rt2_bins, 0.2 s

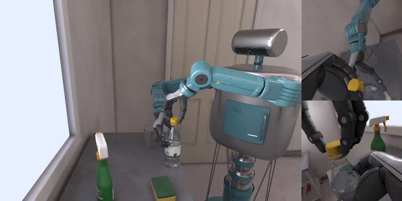R 516 -167 121, 3 79 -61, 100 -4 1, 54, tips 15 11 124, 20 79 125, 4 80 125. L 511 -163 218, -1 0 -100, 4 100 0, 27, tips 15 -25 124, 22 -68 126, 4 -68 125. Camera 1099 224 511, -72 -63 -30, -66 75 2

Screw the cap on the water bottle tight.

0 128 128 128 128 128 128 151 127 128 128 128 129 128 129 129 128 129 127 129 128 127 152 166 128 132 128 128 125 128 128 125 128
